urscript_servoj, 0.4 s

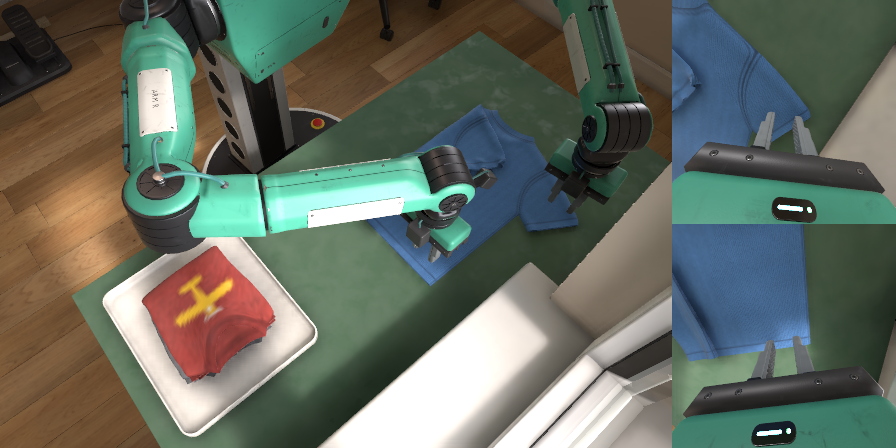R joints 97 33 -98 92 -85 85 -29, 634 -148 50, 1 0 -100, 100 -5 1, 26. L joints 100 15 -109 60 107 -82 -42, 742 106 43, -2 1 -100, 99 10 -2, 27. Torso joints 469. Base. Camera 834 -524 846, -38 32 -87, 69 72 -3
servoj([1.6913, 0.5752, -1.7123, 1.5989, -1.4824, 1.4839, -0.5033]) # right
rq_move(194) # right
servoj([1.7419, 0.2599, -1.9063, 1.0433, 1.8701, -1.4285, -0.7370]) # left
rq_move(191) # left
set_torso([0.469])
set_base([0.000, 0.000, 0.0000])

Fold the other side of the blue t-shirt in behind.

servoj([1.6633, 0.5472, -1.7181, 1.5167, -1.4990, 1.4649, -0.5562]) # right
servoj([1.7162, 0.2493, -1.8905, 1.0108, 1.8357, -1.4053, -0.8953]) # left
